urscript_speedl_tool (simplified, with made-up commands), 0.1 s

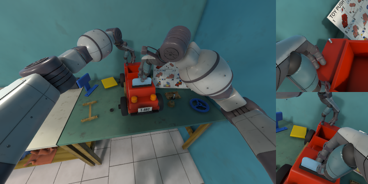R 26 286 446, -26 97 2, -17 -6 98, 0, tips 22 48 153, 33 67 154, 10 66 154. L -74 341 782, 0 100 0, -59 0 -81, 46, tips 21 -25 153, 34 -91 154, 8 -92 154. Base. Head -9 41. Camera 1414, 0 66 75, 100 0 0

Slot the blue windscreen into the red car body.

right: speedl(in_tool([0.003, 0.001, -0.010, 0.00, 0.00, 0.00]), a=5)
right: rq_move(255)
right: set_thumb([-0.005, -0.100, 0.035])
right: set_index([0.010, 0.050, 0.020])
right: set_middle([0.014, 0.050, 0.025])
left: speedl(in_tool([-0.003, -0.004, -0.020, 0.03, -0.03, 0.01]), a=5)
left: rq_move(152)
left: set_thumb([0.000, 0.000, 0.000])
left: set_index([0.000, 0.000, 0.000])
left: set_middle([0.000, 0.000, 0.000])
set_base([0.000, 0.000, 0.00])
set_head([0.00, 0.00])
